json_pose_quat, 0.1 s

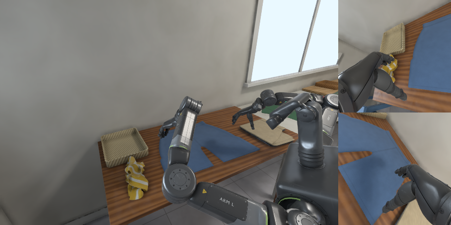R 408 -370 165, 0 0 -100, 100 0 0, 96, tips 15 -12 123, 21 106 124, 4 106 125, -13 107 122, -28 104 102. L 600 77 236, 0 0 -100, -100 0 0, 96, tips 15 12 123, 21 -106 124, 4 -106 125, -13 -107 122, -28 -104 102. Base. Camera 146 631 701, 59 -69 -41, -77 -63 -5
{"right": {"position": [0.408, -0.370, 0.165], "rotation": [0.001, -0.707, -0.707, 0.001], "gripper": 0.096, "thumb": [0.015, -0.012, 0.123], "index": [0.021, 0.106, 0.124], "middle": [0.004, 0.106, 0.125], "ring": [-0.013, 0.107, 0.122], "little": [-0.028, 0.104, 0.102]}, "left": {"position": [0.600, 0.077, 0.236], "rotation": [0.001, 0.707, -0.707, -0.001], "gripper": 0.096, "thumb": [0.015, 0.012, 0.123], "index": [0.021, -0.106, 0.124], "middle": [0.004, -0.106, 0.125], "ring": [-0.013, -0.107, 0.122], "little": [-0.028, -0.104, 0.102]}, "base": [0.000, 0.000, 0.000]}

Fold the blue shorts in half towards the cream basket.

{"right": {"rotation": [0.001, -0.707, -0.707, 0.000]}, "left": {"rotation": [0.000, 0.707, -0.707, -0.001]}, "base": [0.001, -0.047, 0.024]}
